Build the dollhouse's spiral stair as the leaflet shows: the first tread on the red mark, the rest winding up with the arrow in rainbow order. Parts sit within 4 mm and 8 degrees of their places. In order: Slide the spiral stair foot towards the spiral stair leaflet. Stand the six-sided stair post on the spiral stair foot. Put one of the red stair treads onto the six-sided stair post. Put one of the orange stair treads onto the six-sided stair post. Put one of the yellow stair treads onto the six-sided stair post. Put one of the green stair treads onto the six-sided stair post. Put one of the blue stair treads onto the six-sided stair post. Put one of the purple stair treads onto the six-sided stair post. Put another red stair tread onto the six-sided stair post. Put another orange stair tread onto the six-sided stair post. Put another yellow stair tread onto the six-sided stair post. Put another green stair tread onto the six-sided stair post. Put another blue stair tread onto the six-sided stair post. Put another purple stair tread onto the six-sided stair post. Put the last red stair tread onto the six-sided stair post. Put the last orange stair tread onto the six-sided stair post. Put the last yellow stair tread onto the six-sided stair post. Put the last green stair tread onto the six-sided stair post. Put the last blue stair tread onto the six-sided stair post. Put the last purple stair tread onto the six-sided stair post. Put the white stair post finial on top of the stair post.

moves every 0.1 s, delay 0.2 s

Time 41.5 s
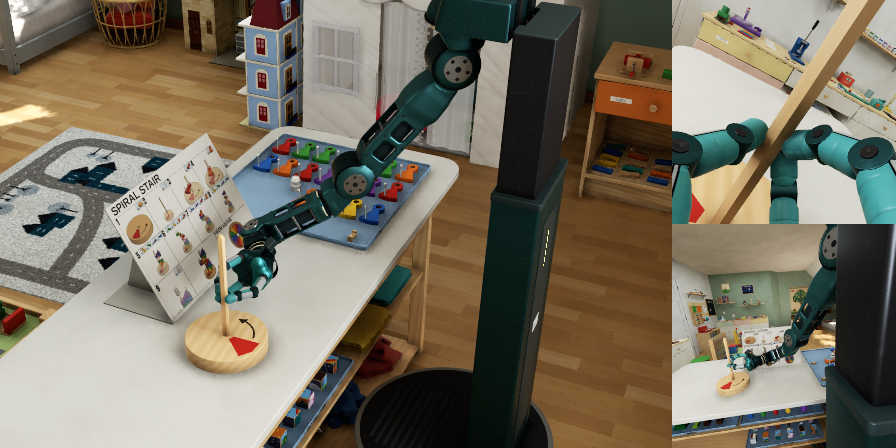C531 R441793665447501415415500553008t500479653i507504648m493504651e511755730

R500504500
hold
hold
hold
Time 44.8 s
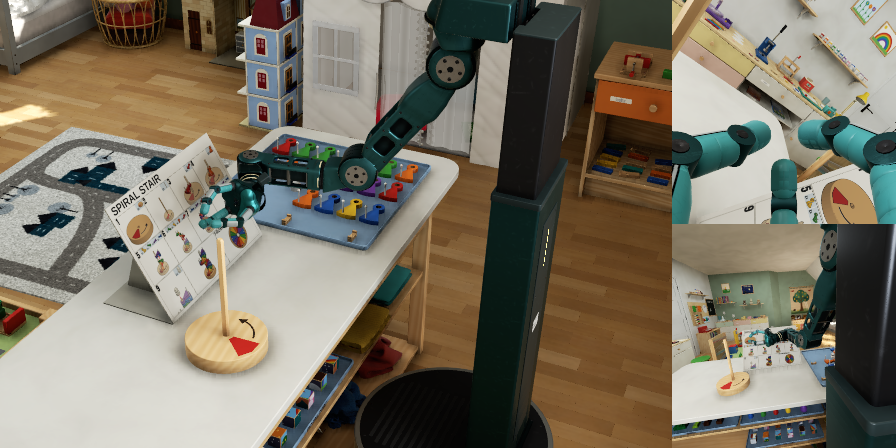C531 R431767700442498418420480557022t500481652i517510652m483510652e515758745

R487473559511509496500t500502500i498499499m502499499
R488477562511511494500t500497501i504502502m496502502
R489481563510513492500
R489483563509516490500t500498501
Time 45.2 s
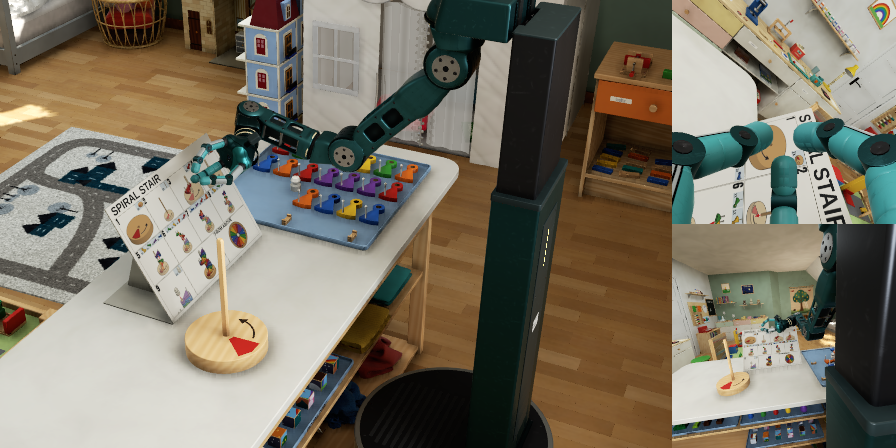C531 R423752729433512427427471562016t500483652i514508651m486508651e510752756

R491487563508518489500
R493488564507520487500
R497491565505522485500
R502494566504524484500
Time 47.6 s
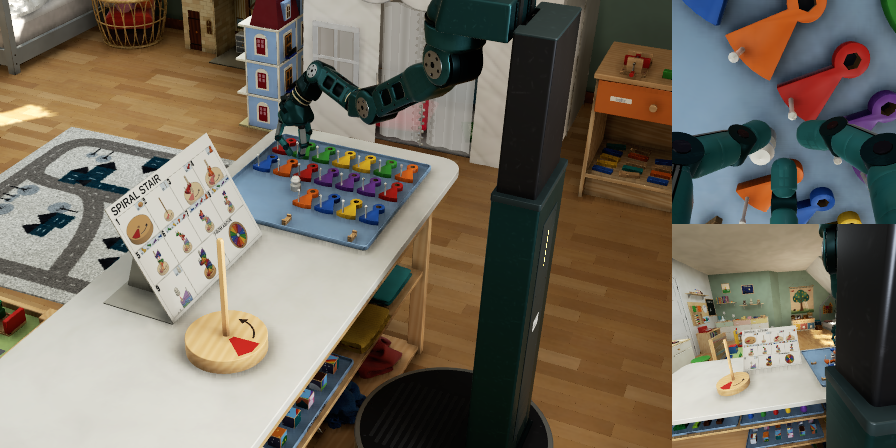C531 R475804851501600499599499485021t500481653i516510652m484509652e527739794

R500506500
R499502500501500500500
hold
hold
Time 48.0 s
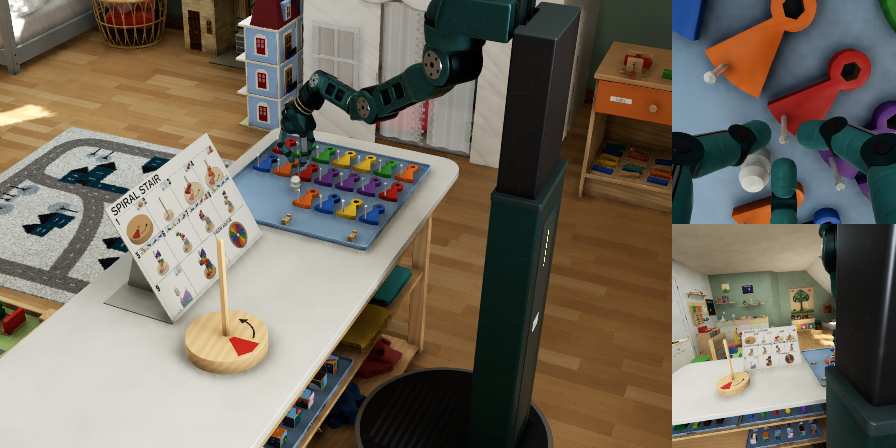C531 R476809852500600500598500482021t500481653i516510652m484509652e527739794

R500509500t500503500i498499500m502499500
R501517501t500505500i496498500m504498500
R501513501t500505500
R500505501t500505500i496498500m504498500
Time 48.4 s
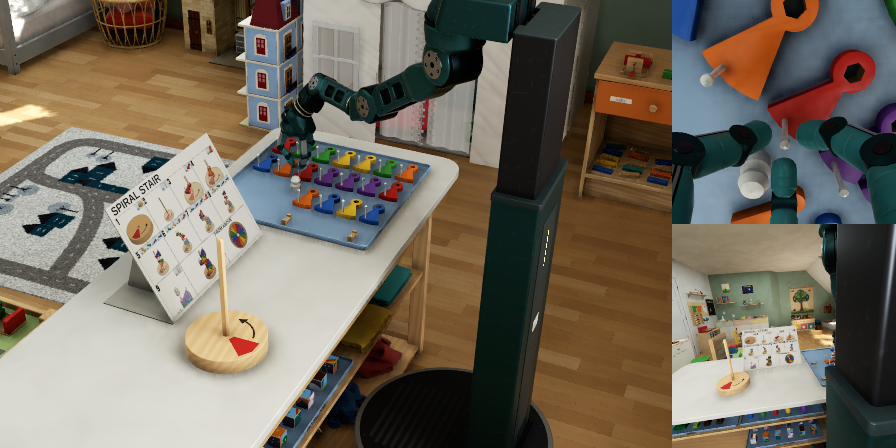C531 R476812852501600500598499482019t500482653i516509652m484509652e527739794

Rt500505500i496498500m504498500
R500498500t500505500i496498500m504498500
R500494500t500505500i496497500m504498500
R500490500t500505500i495497500m504498500
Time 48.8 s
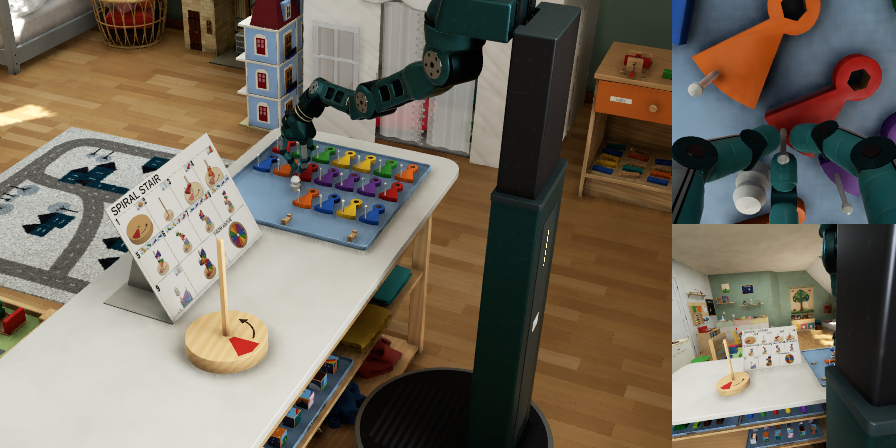C531 R476814853501600500598500481008t500489653i511507653m489506652e526737796

R499480500t500505500m504497500
R500470500t500502499i498499499m502499499
R500463500t500506496i492495495m508495495
R501462499t500511493i486492490m514492490
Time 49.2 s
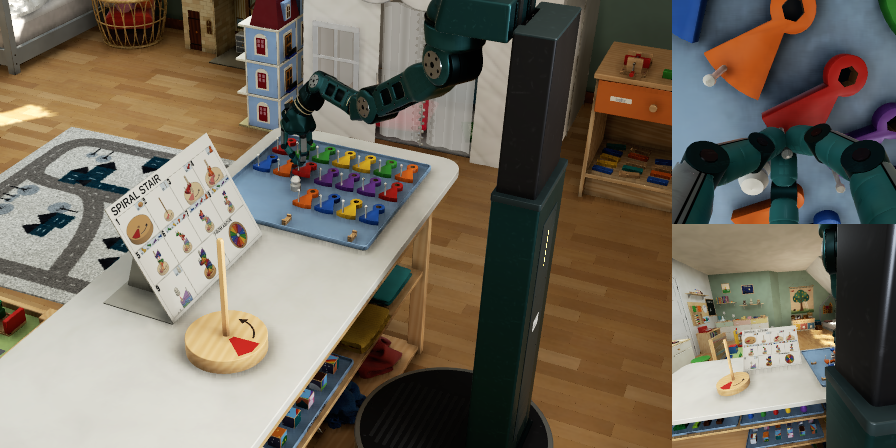C531 R476809853500600500598500481002t500493653i509505654m491505653e527739794

R500468500t500513492i483490488m517490488
R500480500i484491489m516491489
R500490500
Rt500511494
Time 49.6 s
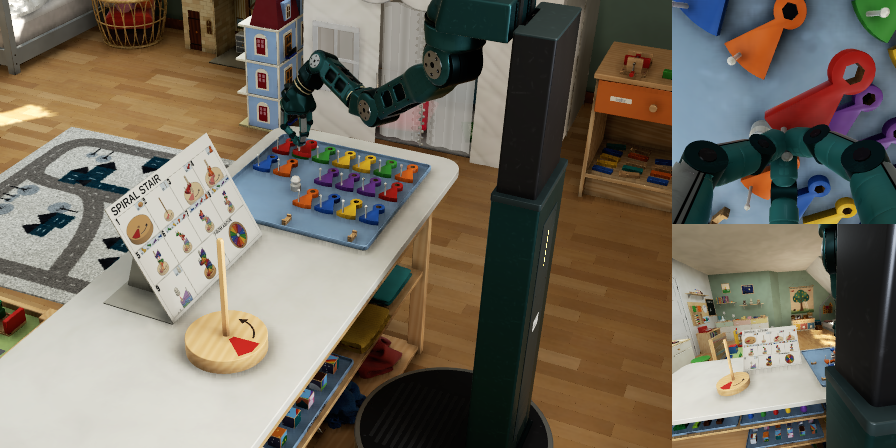C531 R476793853500600501598500481000t500494652i507504652m493504652e528741793

hold
hold
R494492499500499500500
R486482497501497501500
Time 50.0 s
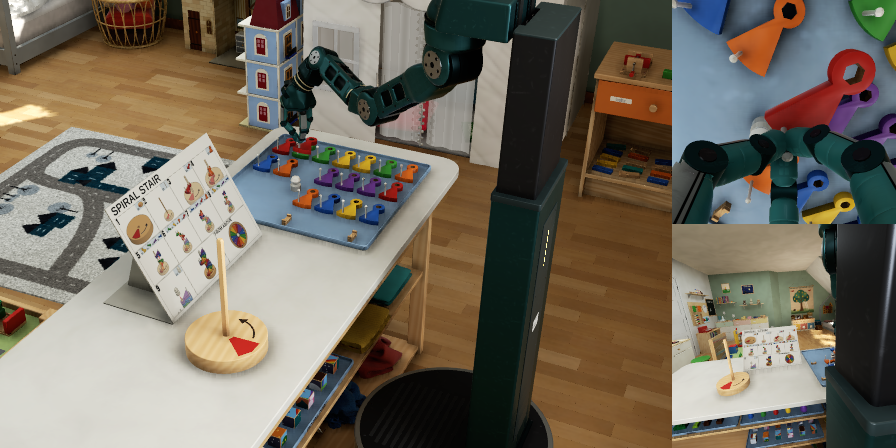C531 R476792853500600500598500481000t500495652i507504652m492504652e528741793

R475468493502493501500
R466458487502490501500
R461453479501489501500
R461454471500488500500
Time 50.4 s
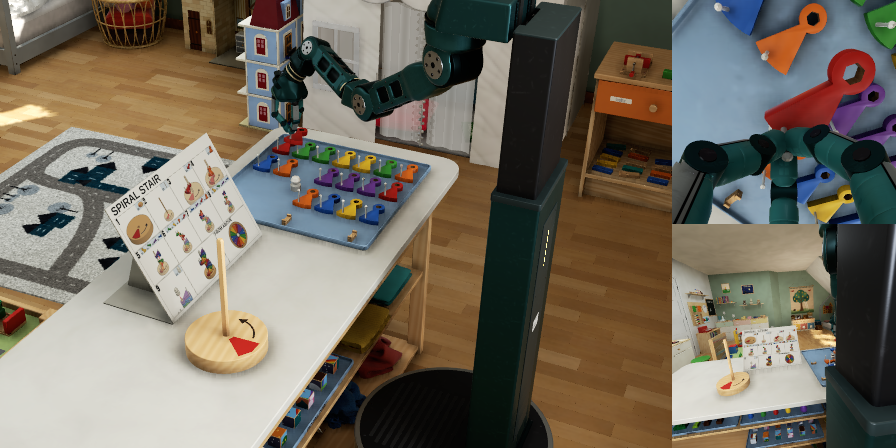C531 R468781850499600502599501489000t500494652i507504652m493504652e524737794

R463458463499486498500
R465463455498486497500
R468467449497486495500
R471470445497486494500
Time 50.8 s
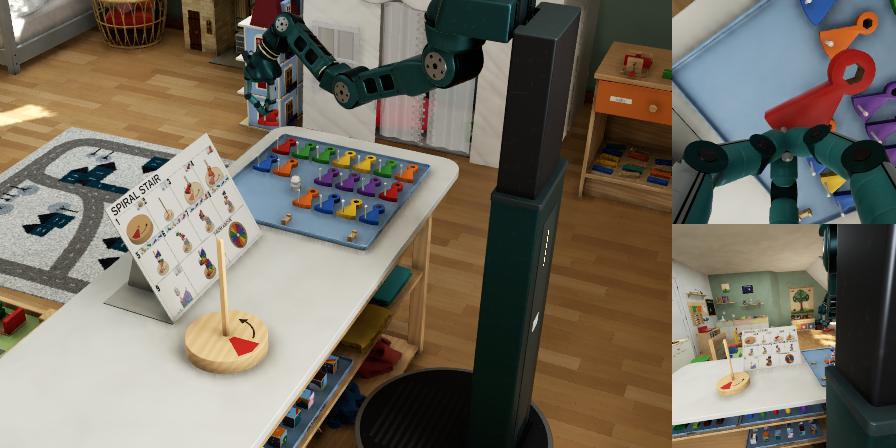C531 R451762836500600502600500508000t500494652i507504652m493504652e513728792

R475473442497486493500
R478474440497487492500
R481475438498488491500
R483476438499489491500
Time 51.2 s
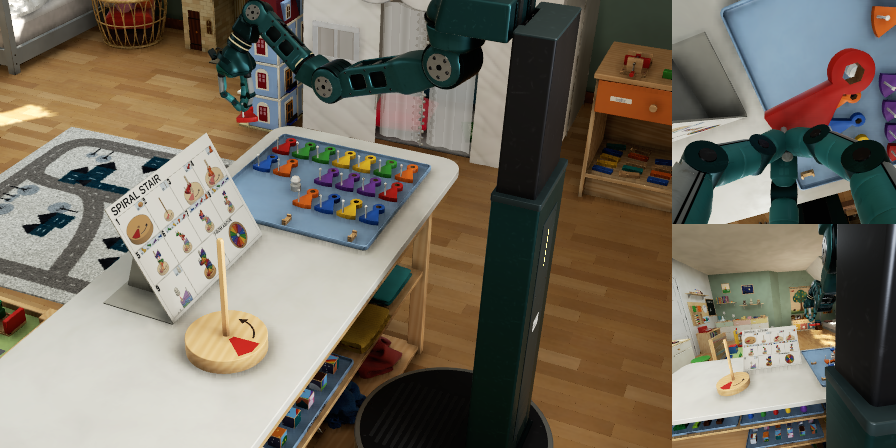C531 R439749812509600499595491529000t500494652i507504652m493504652e500721784

R483476437500490493500
R484476437501491494500
R484476437502493495500
R484477437502494497500
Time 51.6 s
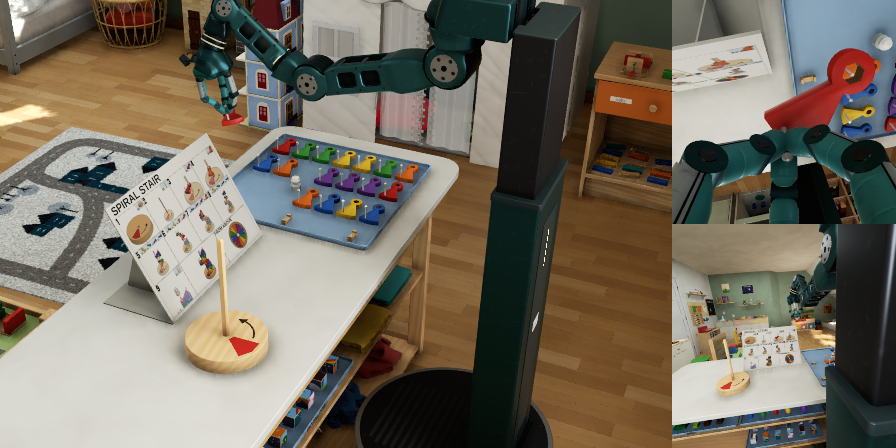C531 R433740788520598501589482543000t500494652i507504652m493504652e489713771

R485480436502495499500
R486482435502495500500
R486485434502495502500
R488488433502495504500
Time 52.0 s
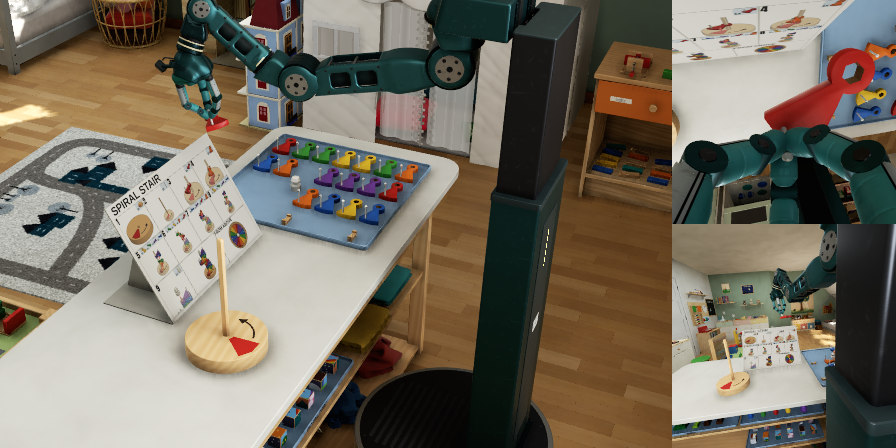C531 R426729756525597507582475551000t500494652i507504652m493504652e481705754

R492492432501495504500
R494495431500495505500
R498499432500494505500
R502502432499493505500
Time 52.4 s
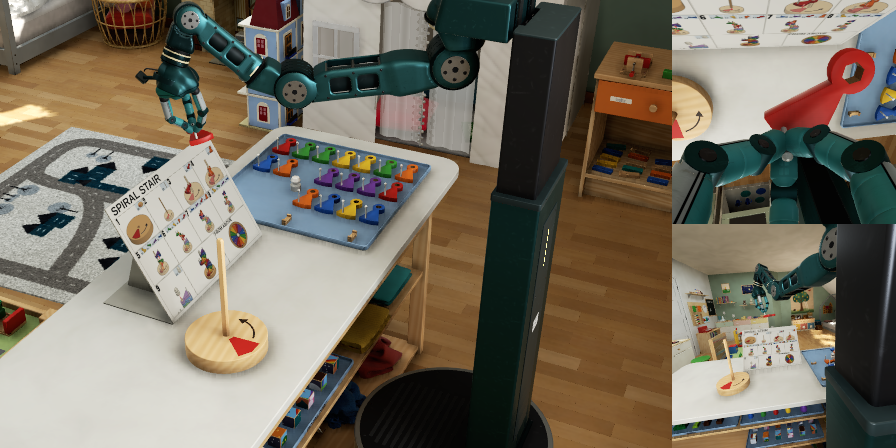C531 R421725730520597511580477556000t500494652i507504652m493504652e479701735

R506504432498493504500t500510494i484492489m516492489
R510506432498493504500i484492489m516492489
R514508434498492504500i484492489m516492489
R518510435497492503500i484492489m516492489
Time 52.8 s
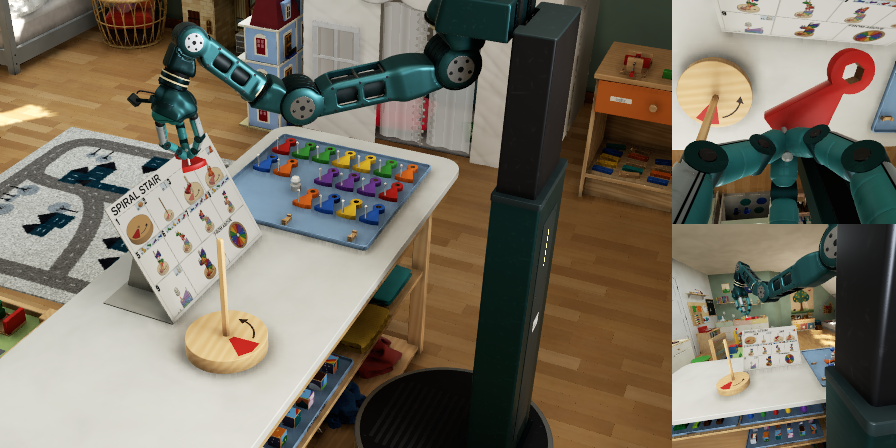C531 R422726696512599511574484565000t500494652i507504652m493504652e481703717

R522511436497491503500i484492490m516492490
R525512438497491503500i484492490m516492490
R529513440497491502500i484492490m516492490
R532514442497491502500i484492490m516492490
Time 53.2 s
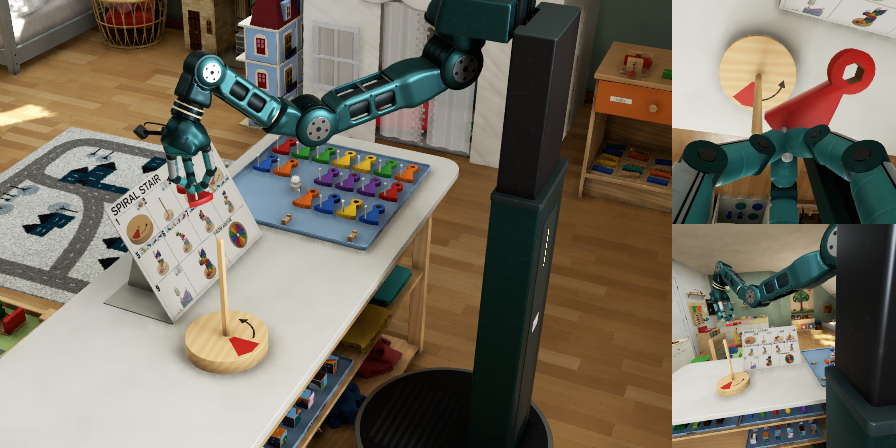C531 R431731668505599509566490575000t500494652i507504652m492504652e487708702

R533514448497492502500i484492490m516492490
R531514455497493501500i483492490m516492490
R523512470498495500500i483492490m516492490
R513508484498497500500i483492489m516492490
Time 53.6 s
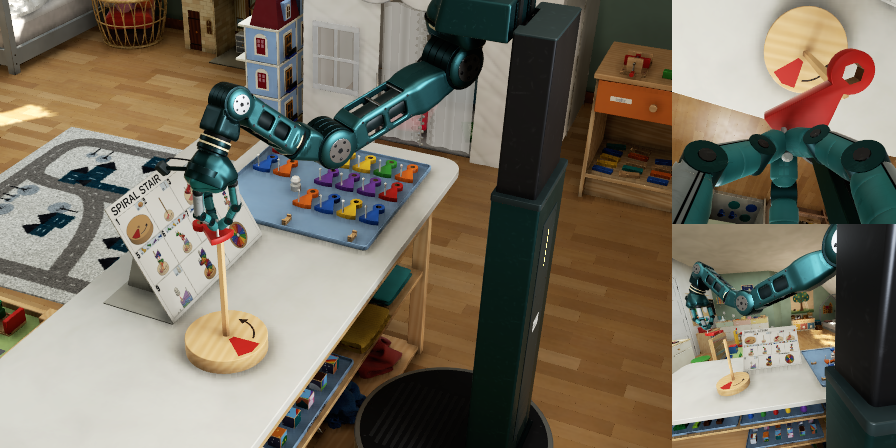C531 R443736646502600506557494582000t500494652i507504652m492504652e496714689

R505504494i483492489m517492490
R501501499i483492489m517492490
R500500500i483492489m517492490
Rt500510495i483492489m517492489
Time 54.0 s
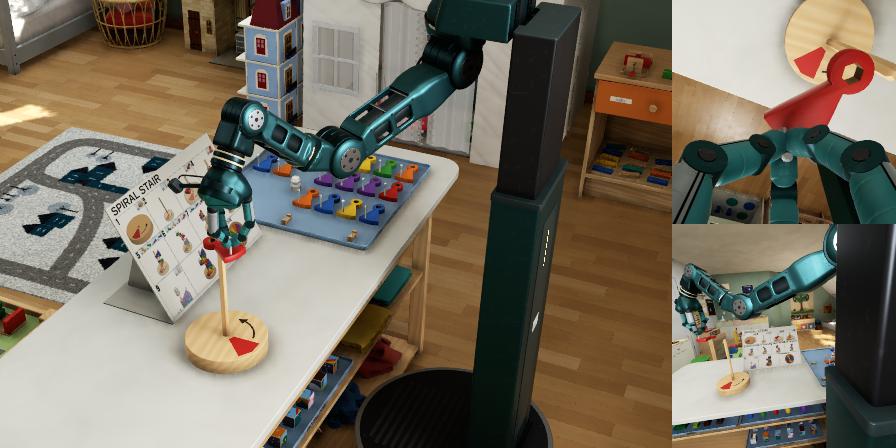C531 R449740637501600503553497585000t500494652i507504652m492504652e501717685

R501499501i483492489m517492489
R502499509500500499500i483492489m517492489
R503500518501501499500i483492489m517492489
R504500524501501499500i483492489m517492489
R505500525500501499500i483493489m517492489
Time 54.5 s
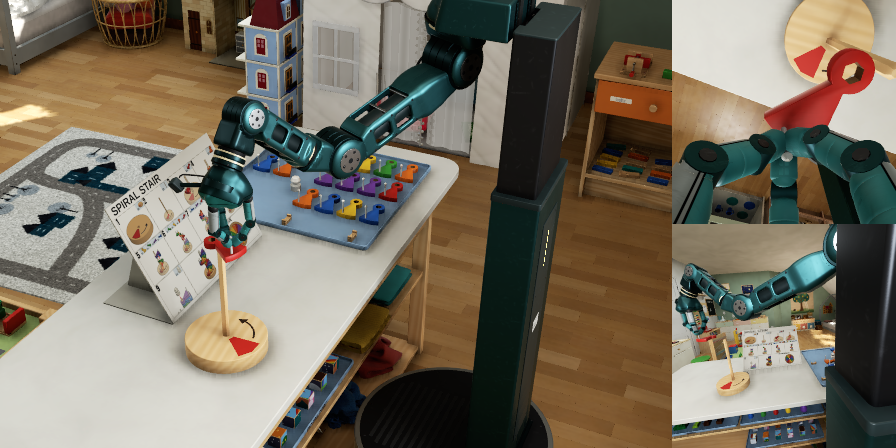C531 R450740638502600503553496585000t500494652i507504652m492504652e501718686

R504501520i483493489m517492489
R503501513i483493489m517492489
R501503507501500499500i483493489m517492489
R500506502i483493489m517492489
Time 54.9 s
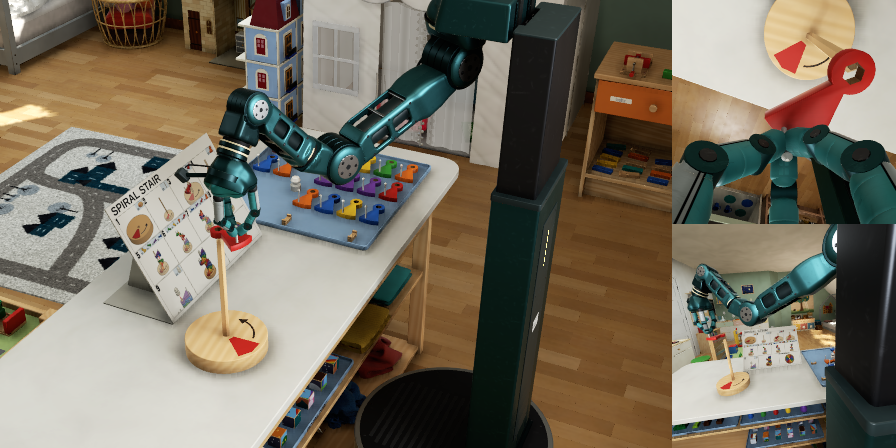C531 R452740648502600503554496584000t500494652i507504652m492504652e500724690

R500508500i483493489m517492489
R500508500i483493489m517492489
R500508500i483493489m517492489
R501509500i483493489m517492489
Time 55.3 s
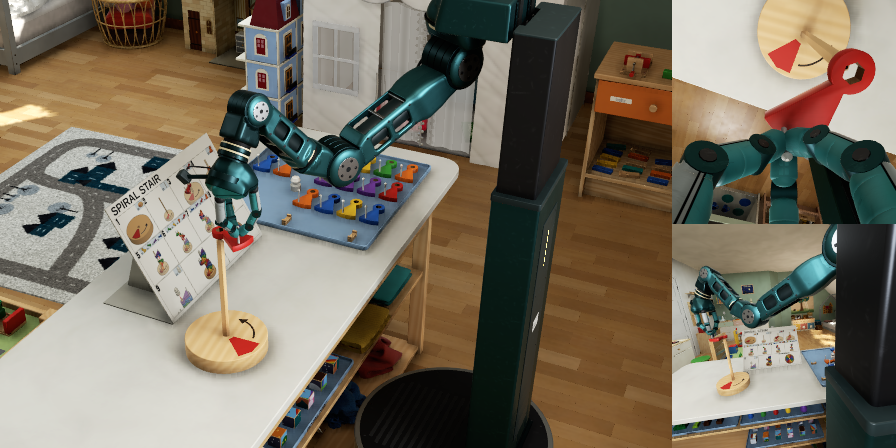C531 R452742649503600504554495584000t500494652i507504652m492504652e501726692

R501510500i483493489m517492489
R500510500i483493489m517492489
R500507500i483493489m517492489
Ri483493489m517492489
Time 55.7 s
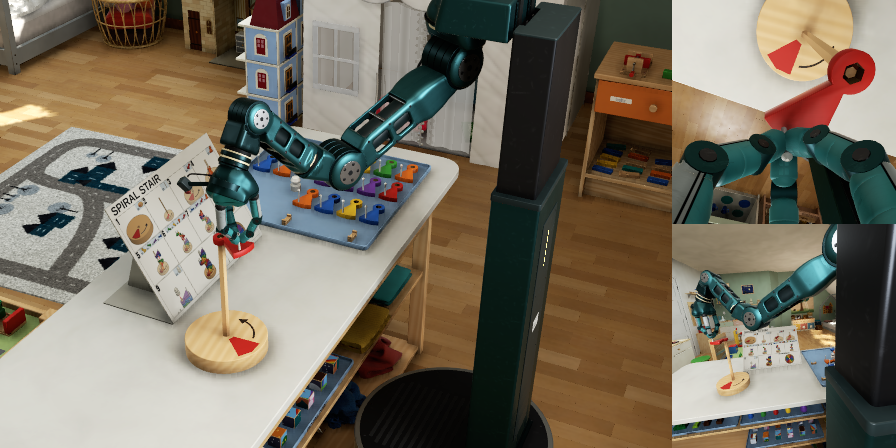C531 R452746649503600504554495584000t500494652i507504652m492504652e502728692

Ri483493489m517492489
Ri483493489m517492489
Ri483493489m517492489
Ri483493489m517492489
R500502500i483493489m517492489
R500506500i483493489m517492489
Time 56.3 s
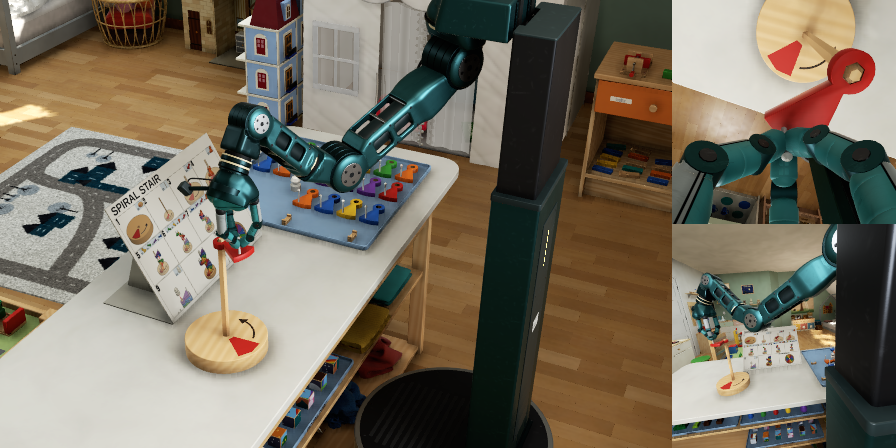C531 R452748649503600504554495584000t500494652i507504652m492504652e502730693

R500512500i483493489m517492489
R500518500i483493489m517492489
R500523500500500501500i483493489m517492489
R500525500i483493489m517492489
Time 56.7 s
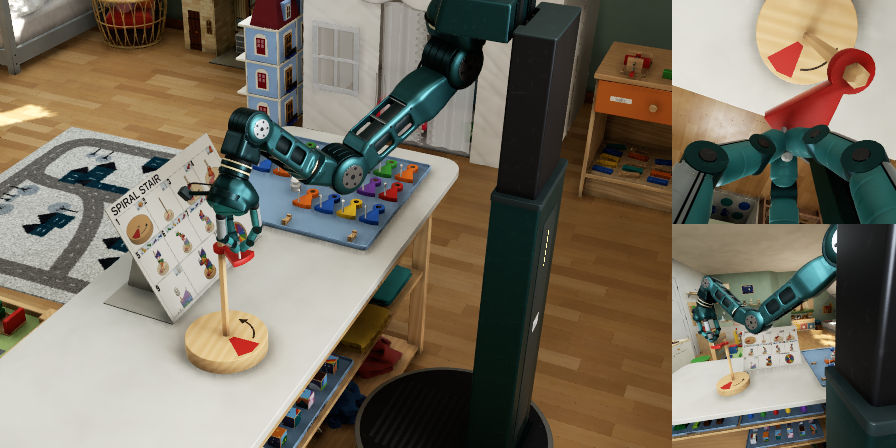C531 R452752649503600504554495584000t500494652i507504652m492504652e503731693

R500526500i483493489m517492489
R500526500i483493489m517492489
R500526501500500501500i483493489m517492489
R500527501i483493489m517492489
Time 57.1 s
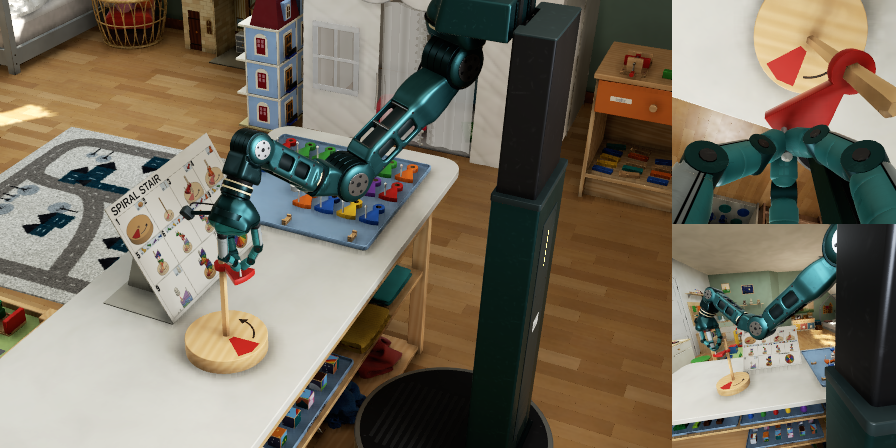C531 R452762649503600504554495584000t500494652i507504652m492504652e506737695

R500526500i483493489m517492489
R500526500i483493489m517492489
R500526500i483493489m517492489
R500526500500500501500i483493489m517492489
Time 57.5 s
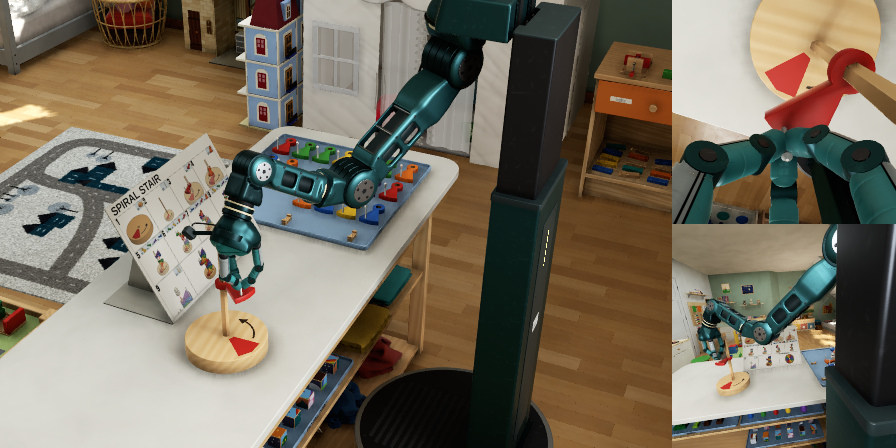C531 R452773649502600504554495584000t500494652i507504652m492504652e509742697

R500526500i483493489m517492489
R500526501i483493489m517492489
R500525501i483493489m517492489
R500526500500500501500i483493489m517492489
